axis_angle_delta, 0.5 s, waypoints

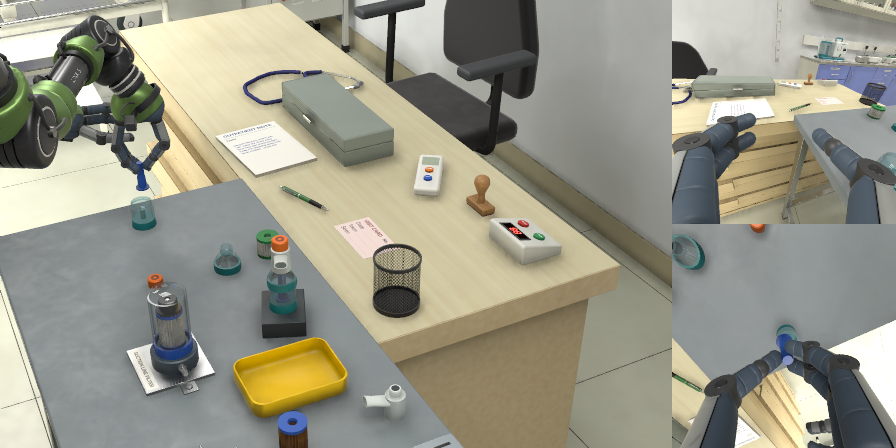R 474 121 142, -5 4 -100, -85 53 6, 3, tips 0 -10 145, 12 10 146, -12 10 146. L 546 323 110, 84 -49 -21, -50 -86 0, 61, tips 0 40 145, 12 -38 147, -12 -38 147. Camera -187 -1314 976, 51 67 -53, 79 -61 -1

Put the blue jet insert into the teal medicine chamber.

right position: 0.5 2.2 -1.0; rotation: 0.27 0.00 0.96 1.7; gripper: 0.0; thumb: 0.0 0.5 -0.2; index: 0.0 -0.4 -0.1; middle: 0.0 -0.4 -0.1
left position: 0.0 0.0 0.0; gripper: 6.2; thumb: 0.0 0.1 0.0; index: 0.0 0.0 0.0; middle: 0.0 0.0 0.0
